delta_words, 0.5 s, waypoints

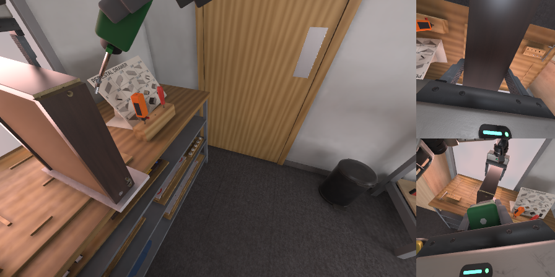R -101 -2 247, -90 41 17, 1 -37 93, 42. L -431 121 356, -5 100 2, -38 0 -93, 87. Base. Camera 541, 0 66 75, 100 0 0

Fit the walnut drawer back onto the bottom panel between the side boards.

R up 1 near 1 tipaway 0 close 10 L left 2 up 1 near 3 tipaway 0 close 21 B500500500
